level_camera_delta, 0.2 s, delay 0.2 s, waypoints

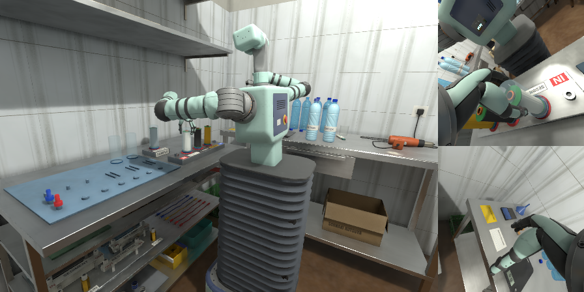R 245 79 1519, 0 100 1, 2 -1 100, 81, tips 13 -10 103, 18 89 104, 3 90 105. L -175 241 1164, 0 100 0, -97 0 22, 52, tips 15 -7 105, 21 -71 106, 6 -72 105. Base. Camera 393, 1 26 97, 100 -3 0

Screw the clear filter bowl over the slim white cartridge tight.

R500501501499499500500 L501501502500499500506t500503500i499497500m500497500 B500500500
